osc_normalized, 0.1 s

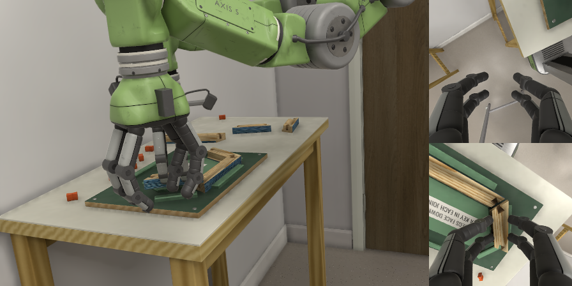R 391 302 56, 0 0 -100, -51 86 0, 23, tips 18 -19 146, 18 20 146, -18 20 146, -18 -19 146. L 272 532 115, 0 0 -100, -47 -88 0, 42, tips 18 29 147, 18 -29 146, -18 -29 146, -18 29 146. Base. Camera -62 1024 326, 44 -86 -25, -90 -43 -9

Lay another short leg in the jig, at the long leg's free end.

[-0.001, -0.005, 0.000, 0.005, -0.008, -0.015, 0.87, 0.000, 0.000, 0.000, 0.000, 0.000, 0.000, 0.000, 0.000, 0.000, 0.000, 0.000, 0.000, 0.000, 0.000, 0.000, 0.000, 0.000, 0.000, 0.33, 0.000, 0.000, 0.000, 0.000, 0.000, 0.000, 0.000, 0.000, 0.000, 0.000, 0.000, 0.000, 0.000, 0.000, 0.000]
